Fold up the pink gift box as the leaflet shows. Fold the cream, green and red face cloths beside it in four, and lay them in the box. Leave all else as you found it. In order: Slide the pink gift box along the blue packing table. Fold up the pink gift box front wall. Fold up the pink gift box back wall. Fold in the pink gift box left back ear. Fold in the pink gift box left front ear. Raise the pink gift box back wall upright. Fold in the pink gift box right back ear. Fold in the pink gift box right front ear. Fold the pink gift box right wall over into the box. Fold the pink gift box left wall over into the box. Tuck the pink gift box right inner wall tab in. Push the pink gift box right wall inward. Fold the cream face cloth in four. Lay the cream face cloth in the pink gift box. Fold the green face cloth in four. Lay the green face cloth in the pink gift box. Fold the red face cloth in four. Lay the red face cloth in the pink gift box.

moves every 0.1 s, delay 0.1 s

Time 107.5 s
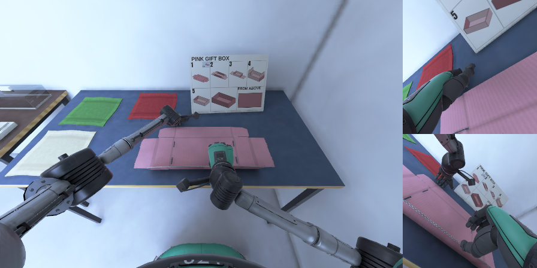C548 R513616323510592537493463593030t516524625i521569626m504569625r488570621l473572609e587597247 L471644384499600500510500401000t564404579i523420605m505416611r487422605l468431591e434576286 E500544

hold
hold
hold
R501500502502494502500t499495500i500506500m500505500r500505500l500505500 Lm500499501
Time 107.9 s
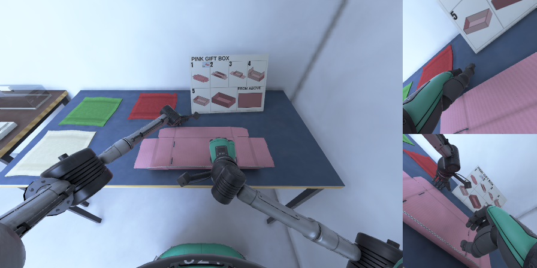C548 R513613324510592537493463593030t516524625i521569626m504569625r488570621l473572609e587597248 L471644384499600500510500401000t564404579i523420605m504416611r487422605l468431591e434576286 E500544

R503500503503488504500t499490500i500511500m500511500r500511500l500511500
R504500503504486504500t500485500i500516500m500516500r500513500l500515500 Lm501499501
R503499503504487504500t500483500i500517500m500517500r500515500l500516499
R503499503503489504500t500482500i500517500m500517500r500517500l500514497
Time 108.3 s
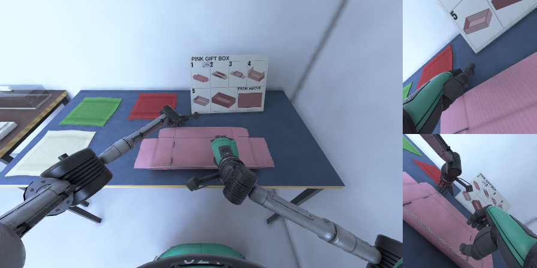C548 R514613325499591542480458589056t515512625i521583626m504583625r488582622l473586609e597591246 L471644384499600500510500401000t564404579i523420605m505416611r487422605l468431591e434576286 E500544

R499498503503489504500t500484500i500513500m500517500r500518500l500513495e524476510
R499499502503490504500t500485498i500514498m500515500r500514500l499511494e531457531
R504500504503490503500e531452530 Lm500500501
R508501505503489504500r500505500e524462513
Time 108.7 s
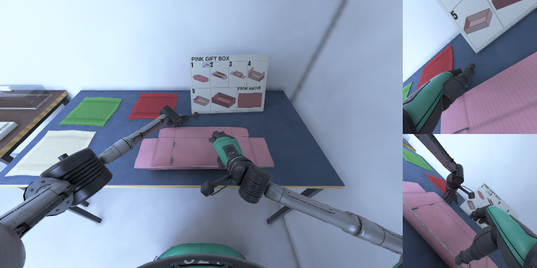C548 R513613326488588546469453583096t515491624i521603625m504604625r487603622l472601604e609576254 L471644384499600500510500401000t564404579i523420605m505416611r487422605l468431591e434576286 E500544

R506500505503487505500
R504500504503486504500r500502500
R503500504503486504500 Lm499499501
R503500505504486505500
